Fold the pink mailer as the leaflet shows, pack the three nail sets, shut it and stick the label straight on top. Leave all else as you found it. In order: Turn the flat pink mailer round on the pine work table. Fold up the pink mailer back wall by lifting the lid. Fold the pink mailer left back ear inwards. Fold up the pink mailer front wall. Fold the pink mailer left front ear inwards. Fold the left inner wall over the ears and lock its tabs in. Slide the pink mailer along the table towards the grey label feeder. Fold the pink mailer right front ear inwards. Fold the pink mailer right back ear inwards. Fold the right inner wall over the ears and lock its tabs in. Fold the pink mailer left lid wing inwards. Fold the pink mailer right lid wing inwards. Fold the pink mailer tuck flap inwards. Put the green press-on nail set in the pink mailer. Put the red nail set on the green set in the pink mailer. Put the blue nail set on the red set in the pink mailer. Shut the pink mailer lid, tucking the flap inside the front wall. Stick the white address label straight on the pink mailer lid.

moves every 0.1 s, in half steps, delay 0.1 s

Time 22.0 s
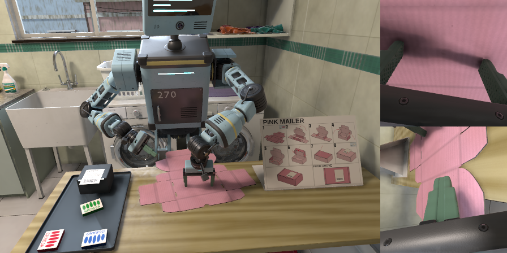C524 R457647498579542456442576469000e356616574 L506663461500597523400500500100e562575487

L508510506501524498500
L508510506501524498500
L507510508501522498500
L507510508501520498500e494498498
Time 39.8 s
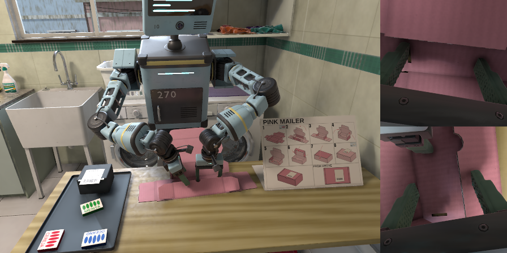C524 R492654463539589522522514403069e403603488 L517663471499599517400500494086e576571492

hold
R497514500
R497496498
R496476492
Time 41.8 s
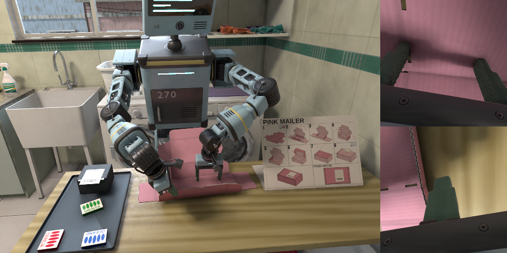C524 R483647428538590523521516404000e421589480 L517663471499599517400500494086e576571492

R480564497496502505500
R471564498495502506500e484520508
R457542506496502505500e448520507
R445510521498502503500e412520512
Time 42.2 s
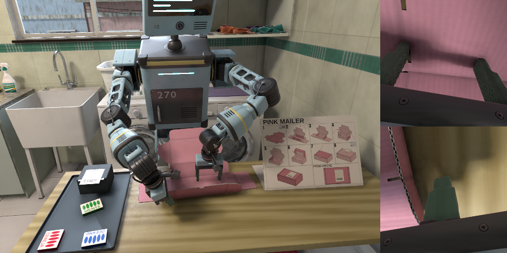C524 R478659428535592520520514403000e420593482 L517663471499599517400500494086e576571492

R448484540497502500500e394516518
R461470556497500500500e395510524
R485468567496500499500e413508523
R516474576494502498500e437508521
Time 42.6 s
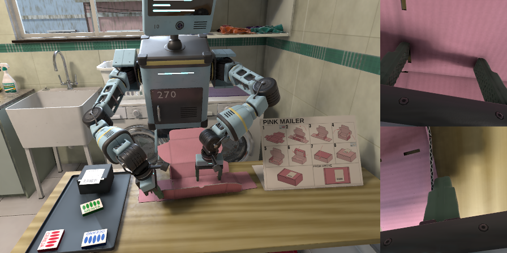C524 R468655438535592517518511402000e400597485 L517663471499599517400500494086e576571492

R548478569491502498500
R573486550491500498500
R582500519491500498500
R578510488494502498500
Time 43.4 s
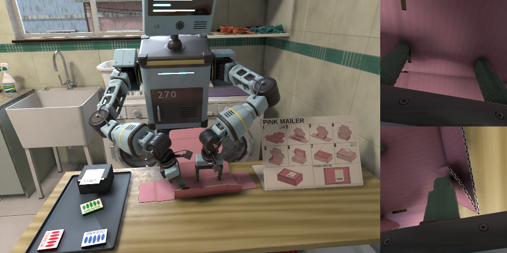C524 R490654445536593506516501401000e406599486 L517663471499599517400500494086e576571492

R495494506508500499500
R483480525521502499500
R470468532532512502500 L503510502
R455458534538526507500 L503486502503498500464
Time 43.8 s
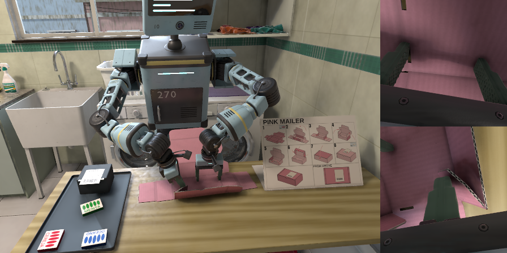C524 R489652448537592515514510402000e406599485 L517663471499599517400500494086e576571492

R444452525535538510500 L500464497502508501500
R438454517530550514500 L494450488498524506500e504468498
R434468512526556516500e439484510 L490446477498540509500
R435482507526558516500 L489440468498554512500
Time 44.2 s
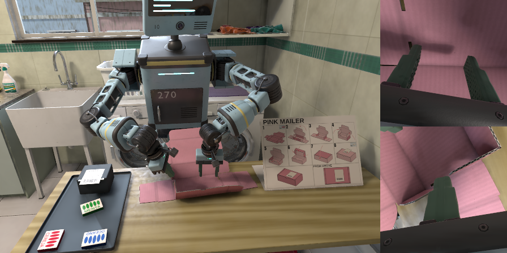C524 R477642453536590525482533407000e397597486 L516656470499599516400498505050e578567492

R436494503526558516500 L488442460500560513500
R435508505526558516500 L494458457500562513500
R435512505525558517500 L495468455499564514500
R436512503525560517500 L498474455499564514500
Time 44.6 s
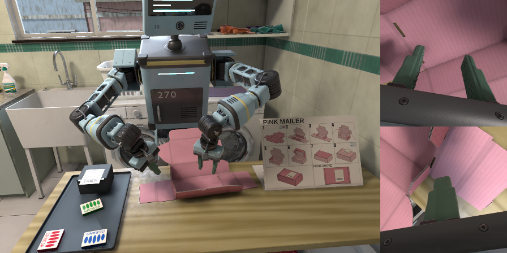C524 R463641454537589525442543431000e385596490 L514644461496599517413489547050e576563491

R436512503523558516500 L497480452499564514500e483500492
R435514502523556516500 L498484448498564516500e477502490
R432522502520548513500 L498494445498564516500e472512490
R428530497515538510500 L499508440496562515500e463522489
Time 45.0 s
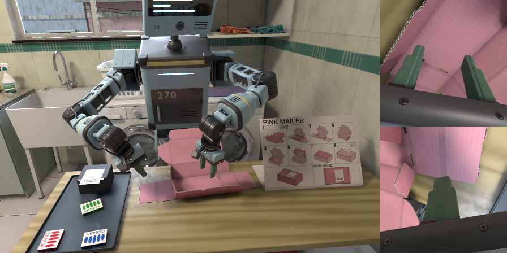C524 R449644454537590524415543470000e375596495 L514639450493598518446481582050e573563489

R431544494509524507500 L498520445497556513500e459528488
R441544491 L499522453498546512500
R461532495 L499516469499530507500
R484514498500500500500 L500508487
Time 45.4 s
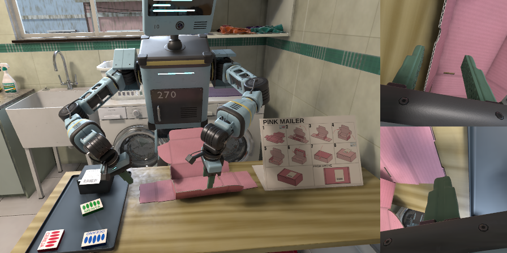C524 R435652453537590524410541485000e368596501 L514643439491598520481479596050e565568487

hold
hold
hold
hold
hold
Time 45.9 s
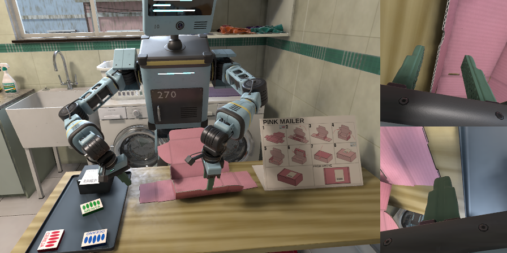C524 R434653453537590524410541485000e367596502 L514643439491598520484479596050e563569487

R500500503
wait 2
R500500500 L500504500
L502514501
L503526502
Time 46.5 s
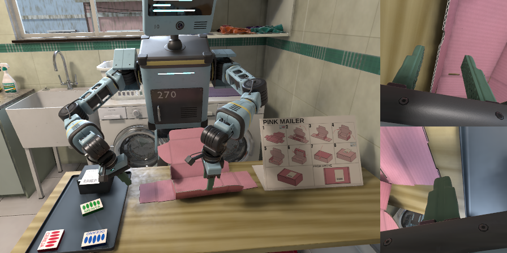C524 R434653453537590524410541485000e367596502 L514643438491598520484479596050e563569487

L504540508500498500500
L503548512500498500490
L501550518
L498546522
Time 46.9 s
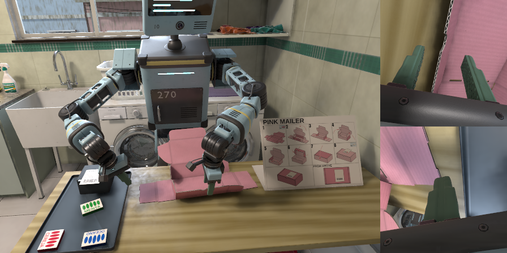C524 R434653453537590524410541485000e367596502 L514651440491598520483479596045e563574487

L497540520e505514504
L495530516e503508502
L497516508e502504501
hold
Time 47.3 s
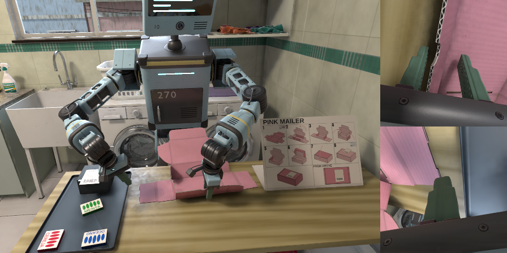C524 R434653453537590524410541485000e367597502 L514660444491598519483479596040e564577488

L500500500
L500500500500500500460
hold
hold
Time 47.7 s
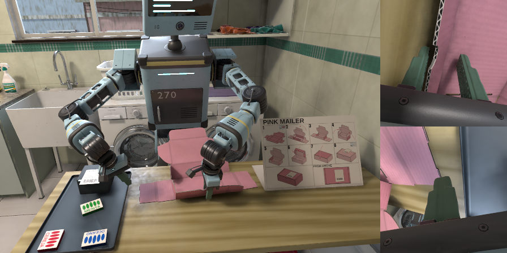C524 R434653453537590524410541485000e367597502 L514660444491598519483479596030e564578488

hold
hold
hold
hold
hold
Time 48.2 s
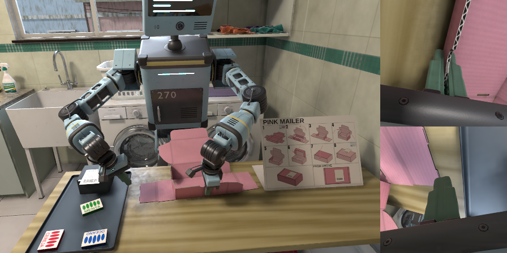C524 R434653453537590524410541485000e367597502 L514660444491598520483479596002e564577488

R510500516500506500500 L505500504492502504500
R518502532500510500500 L507496508483506505500
R522502540500512500500 L511492512477508510500
R521504535500512500500e485498516 L510488513474510513500
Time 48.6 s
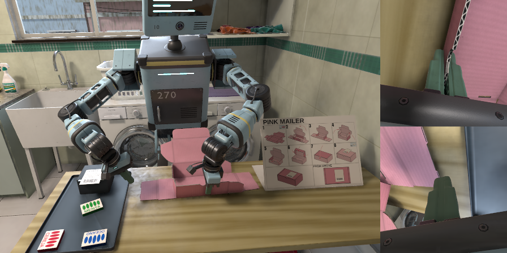C524 R437653457538590522409541490000e365597503 L514659445490599512486487598002e568576489

R511516522 L510488510476510511500
R502530507 L505490509481508508500
R502544501 L503496505491504505500
R508542499 L500498500
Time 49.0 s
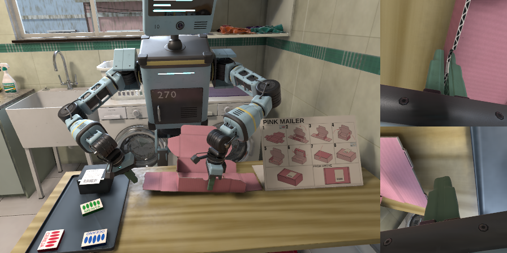C524 R439658461539590520409541494000e364598506 L517657448485599497492501600002e579573493

R522530502
R533512501 L500500500499500502500
R540494504
R540478504 L500502500
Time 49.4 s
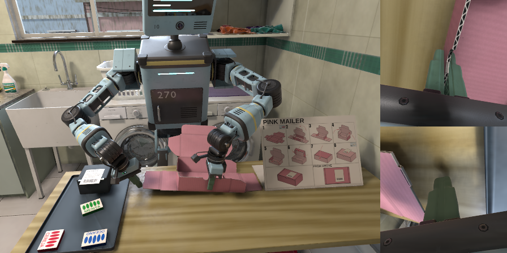C524 R444663462539590520409541493000e367602505 L516657448484599497493502600002e580573494

R537460504501502498500 L498506499500500497500
R533448501502506497510 L498508499501500493500
R535438497506512492507 L493508499501500493500
R535434495510520487509 L489506501499500494500
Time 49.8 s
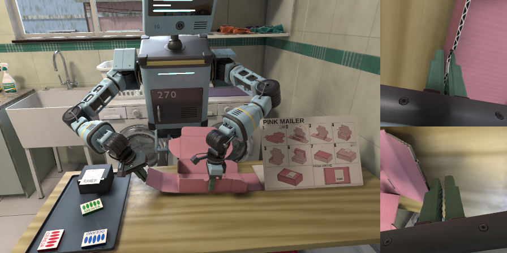C524 R451654462540589520409542497008e370601502 L517658447490599497493502600002e579573493

R536440500516526482500 L493508502501500493500
R535452507519530479526 L496508502501502493500
R535470520520528475500e485510519 L498506499501502493500
R534484527518526474524
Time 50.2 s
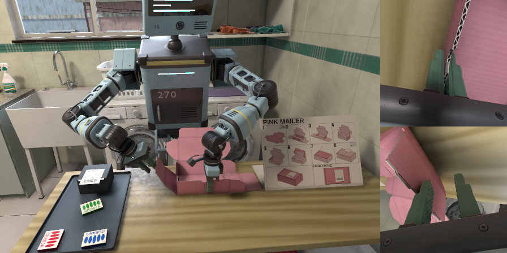C524 R459642463556581521417552519034e370600502 L516660448493600498493502600002e575573491

R536500531518524474500
R539508534517520472523
R541516535516518474500
R541516535514516476523
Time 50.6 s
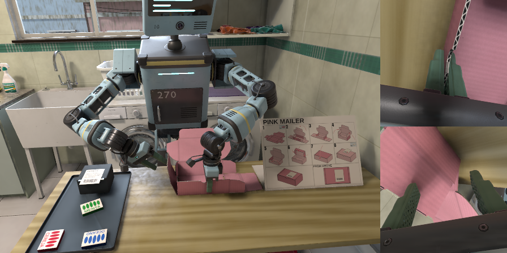C524 R467642470574565520433564539071e367606508 L516660447495600498494502600002e574573491

R542512541513514474500
R541506545510512475521
R535504543506510479500
R528500532505508484500
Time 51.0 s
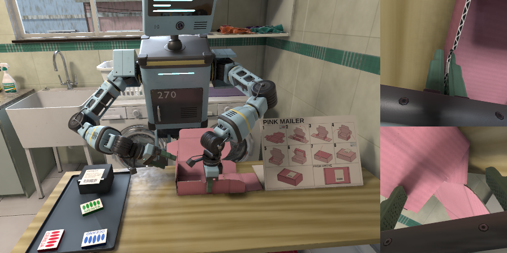C524 R476644479586549516451570551106e367613517 L516660447495600498494502600002e574573491

R516500518 L500502500
hold
hold
hold
R507502508501502498500
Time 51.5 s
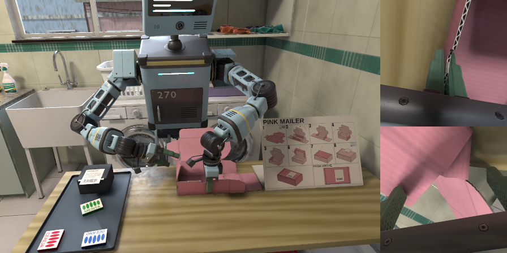C524 R479644482589544515456572554106e367616520 L516660447495600498494502600002e574573491

R518504516504506495500
R532508518507508491500
R540510514507508488500
R539506503506506487500
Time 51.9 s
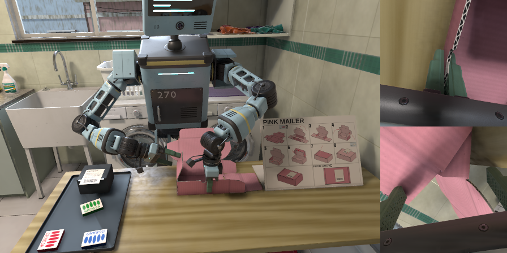C524 R482645484591540512461572558106e369618522 L516660448495600498494502600002e574573491

R533500491503504487496
R517494475502504491500
R501492467500502497495
R494492462500500503500
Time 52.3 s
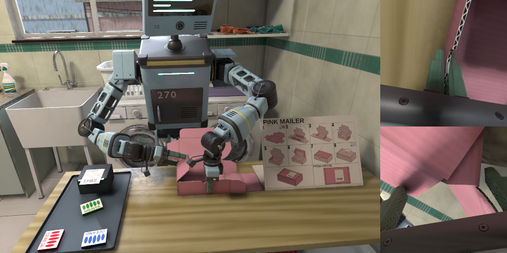C524 R488645483595531510470573561102e374623524 L516660447495600498493502600002e574573491

R493496464502498504494
R495498468
R499498476499500504500
hold
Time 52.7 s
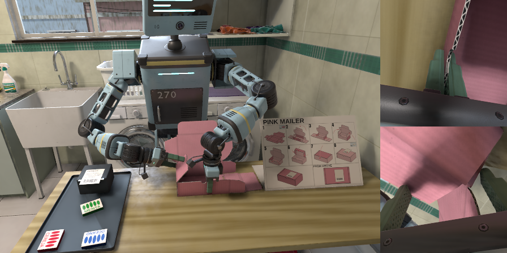C524 R487644476594532511468572561091e376622520 L516660447495600497491503600002e574573491

R498500493500500503500
hold
R498502496
R500504497500502503500
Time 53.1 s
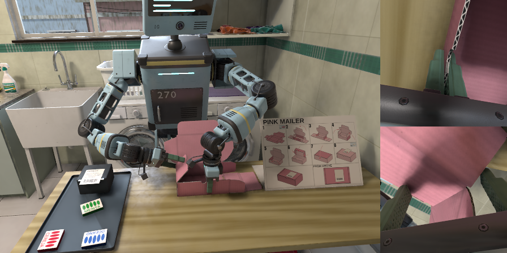C524 R487644475594533511467572561091e376621519 L516660447495600497491503600002e574573491

R501510498504500514500e497482478
R503516500510496526485
R504522498519494538500
R504530498524494547500
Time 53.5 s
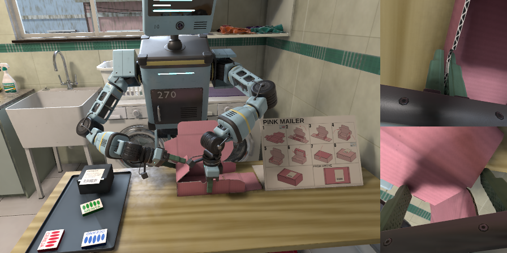C524 R488645475590541513460567563091e376618514 L516660447495600497492503600002e574573491

R503526490526498551500
R501528486529500554500
R501532486529502554500
R498532486527506552497
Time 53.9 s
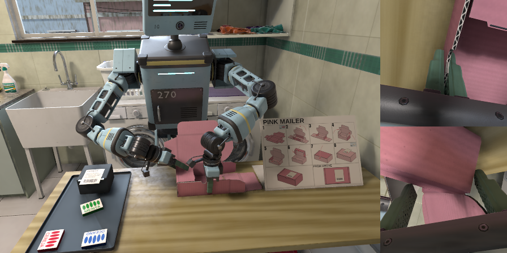C524 R488650474571566527440535572076e384611501 L516660447495600497491503600002e574573491

R493532489519512551500
R491530493510516549491
R487522497500518541500
R488516498492518532485
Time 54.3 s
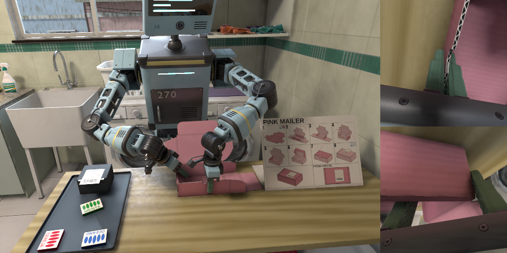C524 R487655474546582535439500579066e394606492 L517660446495600497491503600002e574573491

R492510504483514528500
R493510502480512528500
R495510496485510519500
R497510495493508509491
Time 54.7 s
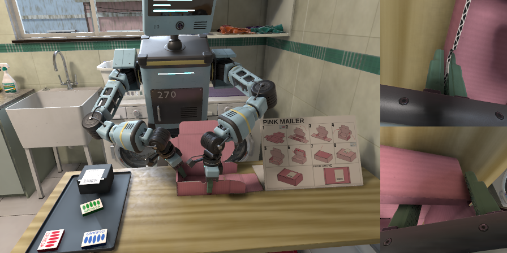C524 R485656475530592525444495583055e396603489 L516660447495600497494503600002e574573491

R495510493493498509500
R492512494488486511486e513486487
R491514495487478513500
R491514493488474516488
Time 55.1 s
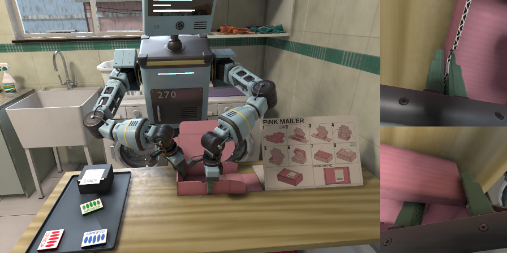C524 R485656476522595523437496578044e399601487 L516660447495600497494503600002e574573491

R493516492487470513500
R496516489487468510490
R499516489487466507500
R500516487488466506494
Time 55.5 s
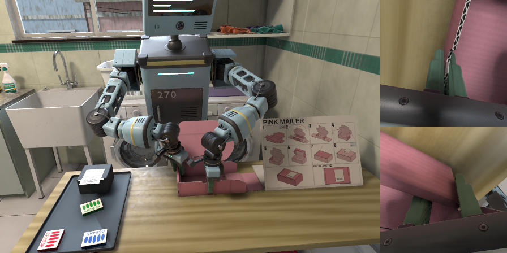C524 R484656477509598520420495560029e403597485 L517660447495600497492503600002e574573491

R500516487491466505500
R500516487492466507495
R502514488493464505500e525486491
R503512490496462505497
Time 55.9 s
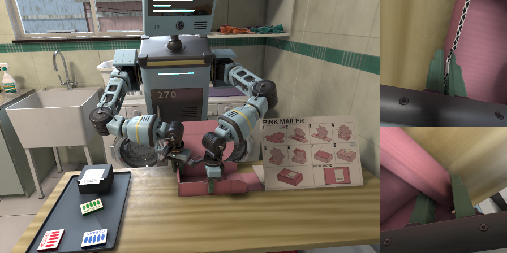C524 R483657476499599516408493538021e407595483 L517660446495600497491503600002e575573491

R503506492496462502500
R502506494496464502497
R501504496499464502500
R502504494500466500492
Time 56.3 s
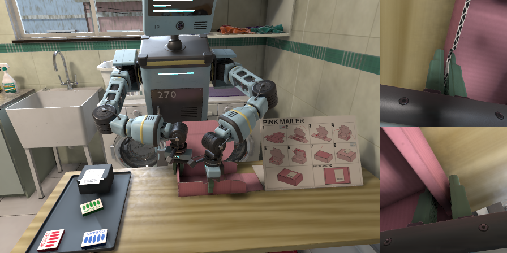C524 R483658475492599513401491511016e411593482 L517660447495600497492503600002e575573491

R499500494500478497500
R498496496501492496500
R499496494501500498500
hold
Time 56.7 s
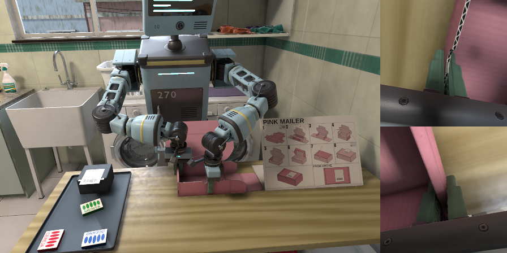C524 R482657475493599512400494494010e410592482 L517660447495600497492502600002e575573491

R501500496500502503497
hold
hold
hold
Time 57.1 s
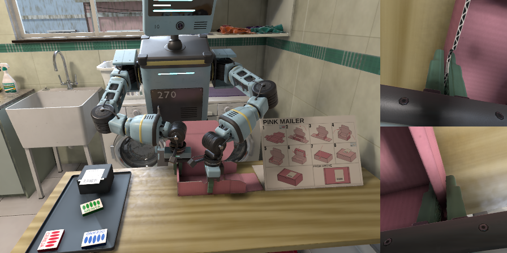C524 R482657475495599512400495494008e409592482 L517660447494600497492503600002e575573491

L495500506501502498528
hold
hold
R498502499
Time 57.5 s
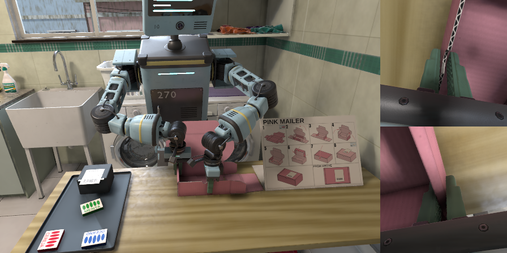C524 R482657475495599512400496494008e409592482 L516660447494600498493502600018e575573491

hold
hold
L500488500
L500468500
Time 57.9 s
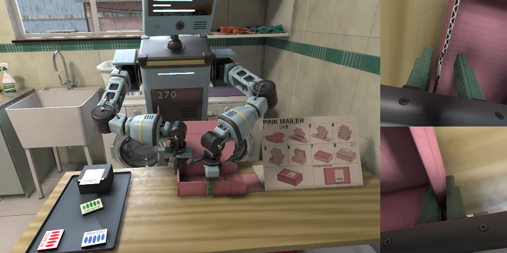C524 R483657475495599512400496494008e409592482 L516660447495600498493502600030e574573491

L500446497503500500500e507466498
L498432496e502458497
L482436491506502499540e488466493
L462450483508502499540e461480482
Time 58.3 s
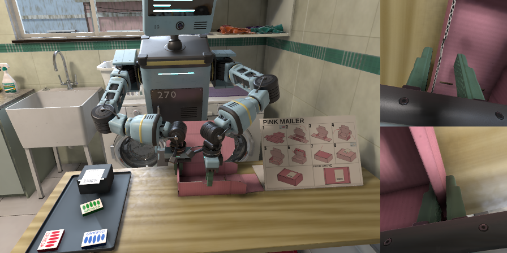C524 R483657475495599512400496494008e409592482 L515647447495600499493501600030e576567491

L440474476512500497540
L424490467514500496540
L415502466514500496537
L415506466512500497500
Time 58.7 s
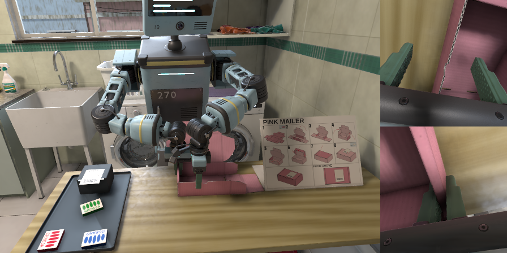C524 R483657475495599512400496495008e409592481 L502642441497600508494491599085e562566486

L424508473510500497500
L441514484508500496500
L463518496506500499500
L482518506503500500500
